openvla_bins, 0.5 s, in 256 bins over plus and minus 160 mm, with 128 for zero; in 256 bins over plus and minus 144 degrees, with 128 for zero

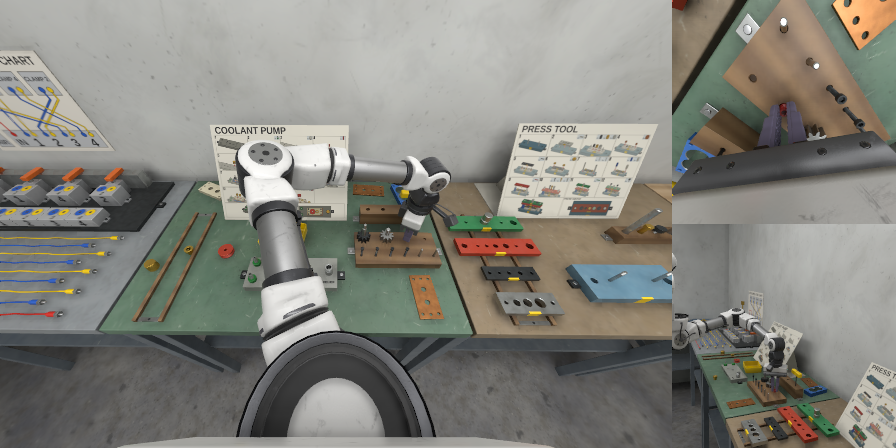R 219 35 681, 1 65 76, -51 65 -56, 10. Base. Head 0 49. Camera 575, 0 -66 -75

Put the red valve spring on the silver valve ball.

110 112 96 128 128 128 0 128 128 128 128 128
